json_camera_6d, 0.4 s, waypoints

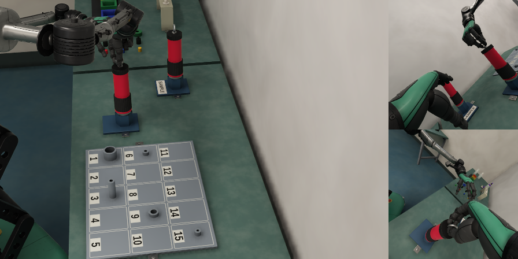R -230 -209 1961, -1 83 56, -35 -53 77, 3, tips 15 37 124, 24 56 125, 6 56 125, -10 41 64, -21 40 57. L -274 -284 2193, 64 75 14, -62 41 67, 96, tips 15 12 123, 21 -106 124, 4 -106 125, -12 -107 122, -28 -104 102. Base. Camera 1184, 0 -82 -58
{"right": {"position": [-0.230, -0.209, 1.961], "rotation": [-0.936, 0.193, -0.293, -0.351, -0.530, 0.772], "gripper": 0.003, "thumb": [0.015, 0.037, 0.124], "index": [0.024, 0.056, 0.125], "middle": [0.006, 0.056, 0.125], "ring": [-0.010, 0.041, 0.064], "little": [-0.021, 0.040, 0.057]}, "left": {"position": [-0.274, -0.284, 2.193], "rotation": [-0.446, 0.516, -0.731, -0.625, 0.406, 0.667], "gripper": 0.096, "thumb": [0.015, 0.012, 0.123], "index": [0.021, -0.106, 0.124], "middle": [0.004, -0.106, 0.125], "ring": [-0.012, -0.107, 0.122], "little": [-0.028, -0.104, 0.102]}, "base": [0.000, 0.000, 0.000]}

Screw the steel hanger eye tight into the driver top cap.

{"right": {"position": [-0.231, -0.210, 1.964], "rotation": [-0.953, -0.178, 0.246, 0.304, -0.536, 0.788], "gripper": 0.000, "thumb": [0.015, 0.040, 0.124], "index": [0.024, 0.056, 0.125], "middle": [0.006, 0.054, 0.125], "ring": [-0.010, 0.041, 0.063], "little": [-0.021, 0.040, 0.057]}, "left": {"position": [-0.274, -0.284, 2.193], "rotation": [-0.445, 0.517, -0.731, -0.625, 0.405, 0.667], "gripper": 0.096, "thumb": [0.015, 0.012, 0.123], "index": [0.021, -0.106, 0.124], "middle": [0.004, -0.106, 0.125], "ring": [-0.012, -0.107, 0.122], "little": [-0.028, -0.104, 0.102]}, "base": [0.000, 0.000, 0.000]}
